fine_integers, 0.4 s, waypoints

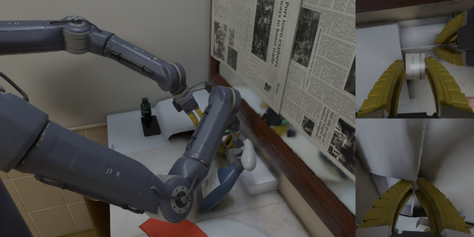R 679 -355 22, 25 7 -97, -78 61 -15, 2. L 689 -244 83, 38 -28 -88, -60 -80 0, 48. Camera -3 -722 647, 64 55 -54, 64 -77 -4
67940,-35471,2244,-12779,25869,-653,191,68923,-24355,8324,27584,-9154,6926,4849

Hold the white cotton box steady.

64625,-33078,2253,-13016,26045,180,0,69014,-25223,8184,27586,-9154,6924,4671
